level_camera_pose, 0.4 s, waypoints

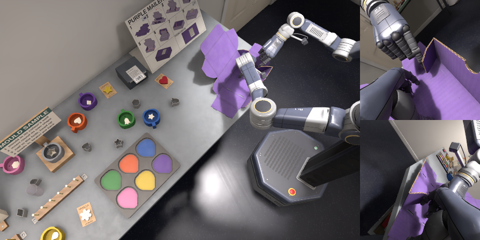R 445 1139 839, -25 97 7, -56 -8 -83, 51, tips 15 2 124, 15 92 126, 6 44 74, -10 40 66, -22 39 60. L 347 1166 796, -11 99 9, -60 0 -80, 51, tips 16 -1 124, 15 -92 125, 6 -43 75, -10 -41 66, -21 -39 60. Base. Camera 1183, 0 92 40, 100 -1 0
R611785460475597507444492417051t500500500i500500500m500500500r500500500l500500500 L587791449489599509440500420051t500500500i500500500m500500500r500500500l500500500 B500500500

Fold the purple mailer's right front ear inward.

R612789450475597507444492417051i500501500 L587794448489599508441500419036t505491501i500506501
